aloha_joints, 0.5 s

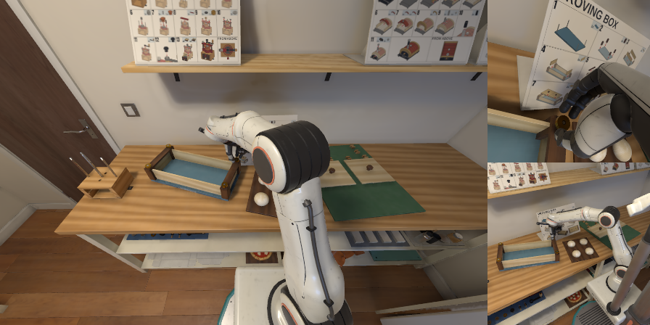R joints -27 25 94 -59 59 69, 683 200 1017, -1 -1 -100, 83 -56 0, 29, tips 21 41 176, 34 92 178, 9 92 178, -14 57 90, -30 55 84. Torso joints 544. Base. Head 0 44. Camera 24 158 1615, 72 0 -70, 0 -100 0
[-0.473, 0.430, 1.634, -1.025, 1.038, 1.210, 0.22, 0.021, 0.041, 0.176, 0.034, 0.092, 0.178, 0.009, 0.092, 0.178, -0.014, 0.057, 0.090, -0.030, 0.055, 0.084, 0.544, 0.000, 0.000, 0.000, 0.001, 0.767]

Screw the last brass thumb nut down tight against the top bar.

[-0.341, 0.325, 1.802, -0.592, 0.507, 0.559, 0.19, 0.021, 0.044, 0.176, 0.034, 0.089, 0.178, 0.009, 0.088, 0.178, -0.014, 0.057, 0.093, -0.030, 0.055, 0.084, 0.544, 0.000, 0.000, 0.000, 0.002, 0.767]
